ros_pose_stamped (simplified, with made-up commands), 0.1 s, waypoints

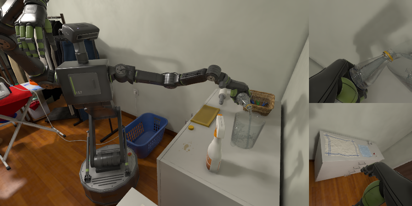R 427 9 467, 0 0 -100, 100 0 0, 96, tips 15 -12 123, 21 106 124, 4 106 125, -13 107 122, -28 104 102. L 400 838 150, 8 33 -94, -31 -89 -34, 16, tips 16 -30 122, 20 -65 124, 3 -58 124, -12 -64 121, -28 -86 110. Camera 1033 276 562, -86 13 -49, 17 99 -3
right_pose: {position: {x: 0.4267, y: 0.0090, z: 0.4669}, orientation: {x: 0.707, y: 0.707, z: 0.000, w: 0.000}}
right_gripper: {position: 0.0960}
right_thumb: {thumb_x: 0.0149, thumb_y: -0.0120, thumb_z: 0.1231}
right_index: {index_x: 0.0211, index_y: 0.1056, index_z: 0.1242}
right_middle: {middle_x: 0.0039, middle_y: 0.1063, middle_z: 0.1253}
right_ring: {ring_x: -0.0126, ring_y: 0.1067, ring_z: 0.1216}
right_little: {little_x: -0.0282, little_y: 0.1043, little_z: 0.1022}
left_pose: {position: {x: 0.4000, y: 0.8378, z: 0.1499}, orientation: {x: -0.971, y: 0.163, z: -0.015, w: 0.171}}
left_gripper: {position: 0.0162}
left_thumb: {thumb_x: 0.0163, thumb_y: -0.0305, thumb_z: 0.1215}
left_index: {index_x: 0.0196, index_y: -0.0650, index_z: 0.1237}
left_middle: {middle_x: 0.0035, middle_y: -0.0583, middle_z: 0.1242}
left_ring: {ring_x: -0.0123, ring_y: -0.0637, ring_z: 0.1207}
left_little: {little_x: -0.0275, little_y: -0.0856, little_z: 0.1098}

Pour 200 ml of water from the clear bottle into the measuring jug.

right_pose: {position: {x: 0.4261, y: 0.0085, z: 0.4670}, orientation: {x: 0.707, y: 0.707, z: 0.000, w: 0.000}}
left_pose: {position: {x: 0.3998, y: 0.8374, z: 0.1522}, orientation: {x: -0.971, y: 0.164, z: -0.014, w: 0.171}}
left_gripper: {position: 0.0021}
left_thumb: {thumb_x: 0.0197, thumb_y: -0.0617, thumb_z: 0.1088}
left_index: {index_x: 0.0197, index_y: -0.0449, index_z: 0.1175}
left_middle: {middle_x: 0.0042, middle_y: -0.0490, middle_z: 0.1199}
left_ring: {ring_x: -0.0119, ring_y: -0.0605, ring_z: 0.1196}
left_little: {little_x: -0.0276, little_y: -0.0856, little_z: 0.1098}
